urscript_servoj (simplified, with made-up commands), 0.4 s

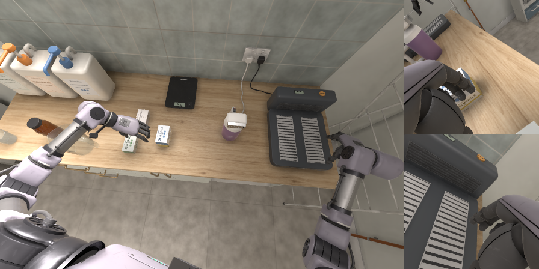R joints 22 23 85 23 -71 -2, 592 -425 140, 0 0 -100, 100 0 0, 96, tips 15 -12 123, 26 105 124, 5 106 125, -16 106 122, -40 102 103. L joints -12 55 104 89 -73 -72, 352 409 87, 0 -1 -100, -21 98 -1, 88, tips 15 5 125, 25 -98 126, 5 -97 126, -15 -98 122, -38 -94 107. Torso joints 710. Base. Camera 212 20 817, 34 13 -93, 36 -93 0
right: servoj([0.3848, 0.3962, 1.4878, 0.4071, -1.2340, -0.0340])
right: rq_move(0)
right: set_thumb([0.015, -0.012, 0.123])
right: set_index([0.026, 0.105, 0.124])
right: set_middle([0.005, 0.106, 0.125])
right: set_ring([-0.016, 0.106, 0.122])
right: set_little([-0.040, 0.102, 0.103])
left: servoj([-0.2023, 0.9588, 1.8238, 1.5494, -1.2773, -1.2590])
left: rq_move(22)
left: set_thumb([0.015, 0.005, 0.125])
left: set_index([0.025, -0.098, 0.126])
left: set_middle([0.005, -0.097, 0.126])
left: set_ring([-0.015, -0.098, 0.122])
left: set_little([-0.038, -0.094, 0.107])
set_torso([0.710])
set_base([0.000, 0.000, 0.0000])

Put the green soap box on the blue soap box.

right: servoj([0.3849, 0.3962, 1.4879, 0.4055, -1.2336, -0.0342])
left: servoj([-0.3382, 1.1325, 1.7471, 1.7630, -1.1291, -1.4247])
left: rq_move(20)
left: set_index([0.025, -0.099, 0.126])
left: set_middle([0.005, -0.098, 0.126])
left: set_ring([-0.016, -0.099, 0.122])
left: set_little([-0.039, -0.097, 0.107])
